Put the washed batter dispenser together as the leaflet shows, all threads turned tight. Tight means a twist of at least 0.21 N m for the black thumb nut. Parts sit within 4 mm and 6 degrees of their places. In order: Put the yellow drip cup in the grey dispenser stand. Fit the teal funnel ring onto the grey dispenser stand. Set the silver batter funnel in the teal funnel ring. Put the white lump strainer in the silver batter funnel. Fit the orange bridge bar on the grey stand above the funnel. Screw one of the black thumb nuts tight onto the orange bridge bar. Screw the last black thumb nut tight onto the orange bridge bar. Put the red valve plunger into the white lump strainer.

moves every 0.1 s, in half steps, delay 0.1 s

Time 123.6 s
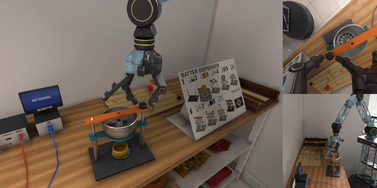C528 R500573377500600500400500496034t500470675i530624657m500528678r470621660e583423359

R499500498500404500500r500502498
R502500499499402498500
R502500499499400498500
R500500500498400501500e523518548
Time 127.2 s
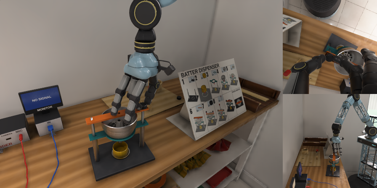C528 R500575376500600500422500438021t500476676i530600674m500520678r470599674e584425364

R500500500502596499500r500496502
R501500502500596500500
R500500500500596500500
R501502502500596500500
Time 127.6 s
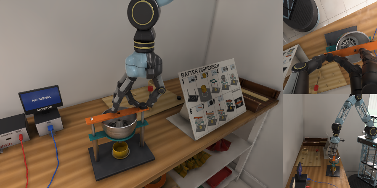C528 R500575377500600500400500506021t500476676i530597676m500521678r470595676e580424356

R501502502500594500500
R503500500500586500500
R503502500500570500500
R503502500502540499500
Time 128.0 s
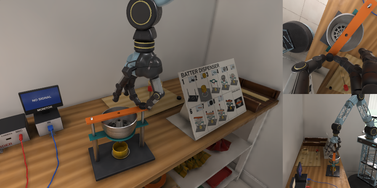C528 R500575377500600500425500566021t500476675i530597676m500521678r470595677e577422350

hold
hold
R502500499t500511496m500481493
R502498499t500505498m500491497
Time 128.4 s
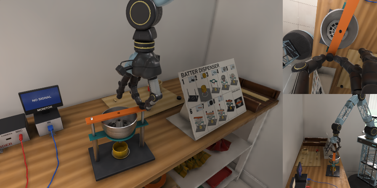C528 R500574377501600500432500574022t500476675i530597676m500521678r470595677e577422349

R502500499t500499500m500499500
R500502500m500501500
R500504500t500499500
R500504500t500499500
Rt500498500m500501500
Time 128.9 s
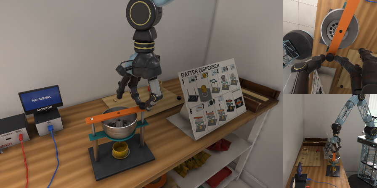C528 R500575377501600500432500574026t500474676i530597676m500523678r470595677e577422349

Rt500495500i500505497m500505500r500505497
Rt500495500i500516491m500505499r500517491
Rt500497500i500517490m500504500r500520488
Rt500502500i500522484m500498500r500524483
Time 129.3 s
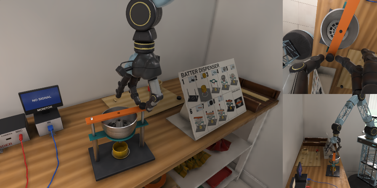C528 R500575377501600500432500574034t500470676i530607670m500527678r470605671e576422349

R500502503t500506500m500493500
Rt500510500m500490500
R500502503t500504499i500502498m500494498r500502498
Rt500513495i500498502m500480492r500496504
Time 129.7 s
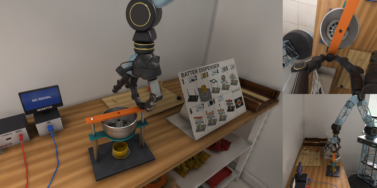C528 R500575377501600500432500574024t500475676i530624658m500522678r470624657e576423349

Rt500525489i500494505m500464482r500493506
R498500501500502500500t500531485i500493506m500456475r500492506
R500498500500514500500i500492506m500458475r500492506
R500500500500528500500t500532485i500492506m500457475r500492506
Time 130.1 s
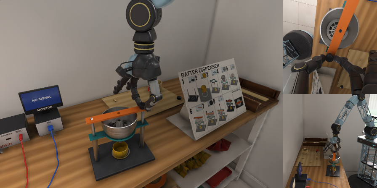C528 R500576377501600500435500576020t500476675i530617664m500520677r470615664e576423349

R500498500500540500500i500492506r500492505
R497498500500548500500i500492505r500492505
R496500498501552502500i500492505r500492505
R496498501501552502500r500492505
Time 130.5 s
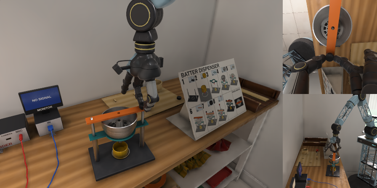C528 R501576377501600500463500593020t500476675i530607671m500520677r470606671e574422346

R496498501500546500500i500494503r500492505
R496500501500536500500
R496500501500522500500i500495502
Ri500495502r500499500
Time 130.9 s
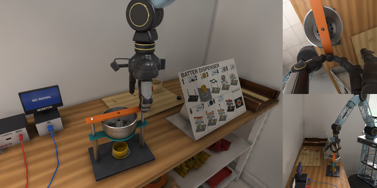C528 R501576377501600500486500599020t500476675i530601674m500520677r470599675e573422343

Ri500495502
hold
Rt500524490m500466483r500499500
Rt500508497i500501500m500488496
Rt500499500i500502499m500500501r500500501
Rm500501500r500501500
hold
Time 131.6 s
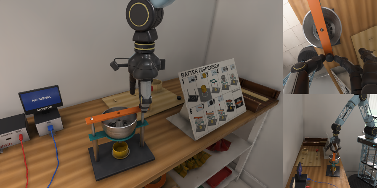C528 R500575377501600500488500599024t500474675i530597675m500521678r470598676e573422343

Rt500500499m500500499
Rt500498500m500502500
Rm500502500
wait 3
R500490500t500497500i500505498m500504500r500505497e510496503
R501478502t500496500i500514492m500505500r500515491e516492501
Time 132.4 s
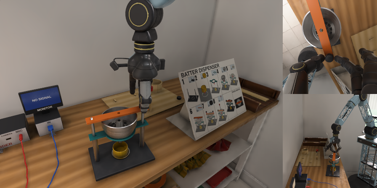C528 R500575377501600500488500599028t500472675i530598675m500524677r470598675e573422343

R504464512500492500500t500497500i500516490r500519488
R506456528500482500500i500516489m500503501r500516489
R510466560500474500500i500512491r500513490
R515482589500468500500i500509493
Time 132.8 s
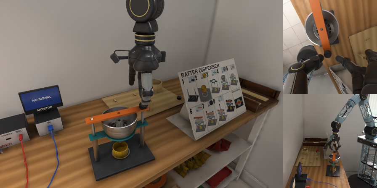C528 R501568382500600500480500598037t500469675i530616664m500529678r470617663e579420345

R518496607500464500500i500506495r500506495
R522504609499464498500i500504497
R525508606500464500500i500503498
R527510605500464500500
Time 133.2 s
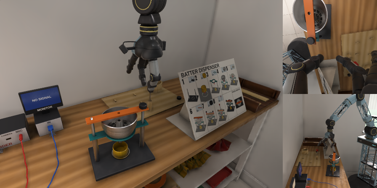C528 R505567404501600500455500589037t500469675i530624657m500530678r470624657e580424357

R528512604501462502500e518526567
R533518603501460502500
R539524601500458500500
R544530595500458500500
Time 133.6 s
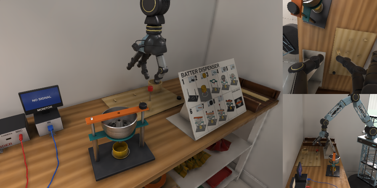C528 R512570426501600500431500572037t500469675i530625657m500530678r470624657e584430372

R549538588501458502500
R555544583501458502500
R559550575501462502500
R562556569501464502500
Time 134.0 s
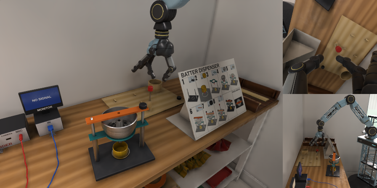C528 R522578443501600500414501550037t500469675i530625657m500530678r470624657e589436382

R564560562500466500500
R567560559502468499500e539540558
R569562558503472500500e542540556
R571560557501472502500e541540551
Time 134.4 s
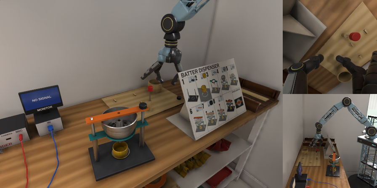C528 R537592459501600500403501524037t500469675i530625657m500530678r470624657e599446398

R569560555500472500500e540544550
R565558553500472500500
R556548548501476502500
R546536541501482502500
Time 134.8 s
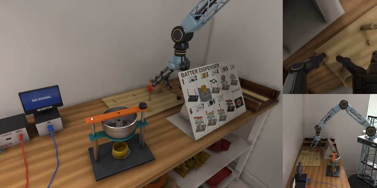C528 R552605471501600499400501503037t500469675i530625657m500530678r470624657e608456408

R532524529502488499500
R519514518502492499500
R508506507
hold
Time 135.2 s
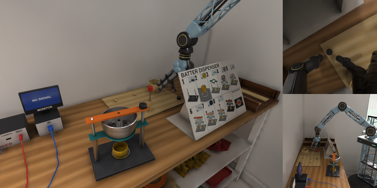C528 R558610476501600500400501494037t500469675i530625657m500530678r470624657e610459411

hold
hold
hold
hold
hold
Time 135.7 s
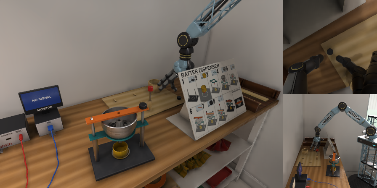C528 R558610476501600500400501494037t500469675i530625657m500530678r470624657e610459411

R500508500
R499518498
R497534500498498501500
R498542501
R498542501501500502500
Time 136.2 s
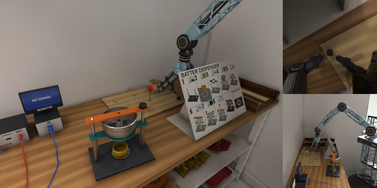C528 R558615476500600499400500494037t500469675i530625657m500530678r470624657e609463414

R498532501
R499524498
R500520500
hold
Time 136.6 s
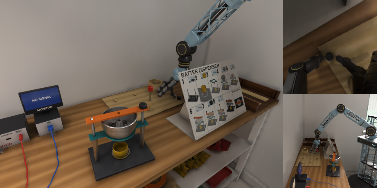C528 R557622476500600500400500494037t500469675i530625657m500530678r470624657e608467415

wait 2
R500502500
Rt500501500m500498500
Rt500504500m500495500
hold
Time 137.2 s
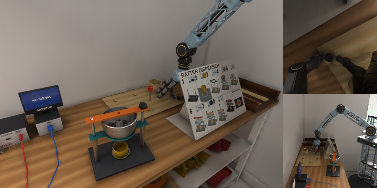C528 R557622476500600500400500494037t500469675i530625657m500529678r470624657e608467416

Rt500499500m500495500
Rm500495500
Rm500495500
Rm500495500
Rm500494500
Rm500494500
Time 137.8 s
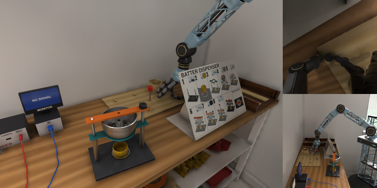C528 R557622476500600500400500494031t500469676i530625657m500523678r470624657e608467415

R503502500m500494499
Rm500494499
Rm500494500
hold
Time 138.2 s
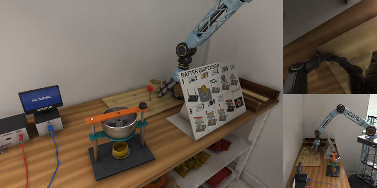C528 R557622476500600500400500494026t500469676i530625657m500518678r470624657e608467416

Rm500499500
Rt500506499i500498502m500493497r500497502
Rt500511497i500494505m500485493r500493506
R500500500t500514496i500492507m500481491r500493506
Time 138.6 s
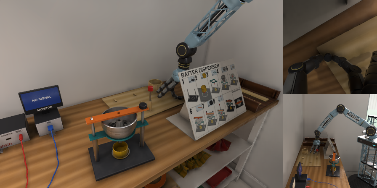C528 R557622476500600500400500494024t500469676i530625657m500516678r470624658e608467416

R500490500i500492506m500482492r500492506
R499478498t500513496i500492506m500482492r500492506
R499458498i500492506r500492506
R499440498500498500500i500492505r500492505
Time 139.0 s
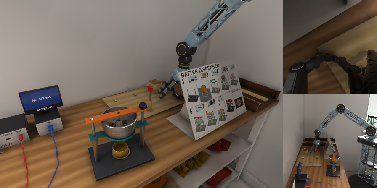C528 R557619476500600500400500494021t500470675i530614666m500515677r470613666e609464414

R494420495500486500500i500492505r500492505
R486408485499472498500i500494504r500492505
R474404472499464498500i500493504r500492504
R463408461498462501500
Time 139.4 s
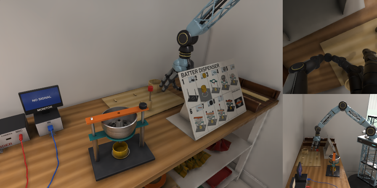C528 R556604475500600500401500484021t500470675i530606671m500515677r470605672e611456409

R455414451498462501500i500497501r500496502e512452463
R449422443499462498500i500498501r500495502e505456464
R442430436500460500500i500497501
R437438430500458500500
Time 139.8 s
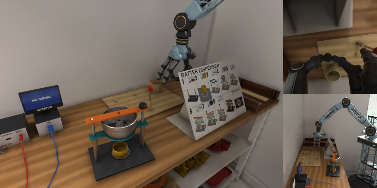C528 R545584463500600500412500453021t500470675i530600674m500515677r470596676e613443399

R437444427500458500500
R435452424497458500500i500497501m500482493
R434460422497456500500
R434468419498454501500
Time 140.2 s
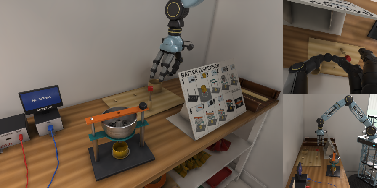C528 R531572447500600500431500428021t500470675i530596676m500515677r470594676e610437392

R432472416500452500500
R433476415500452500500e482492486
R432480413498452501500e483498490
R433484415498452501500e478500491
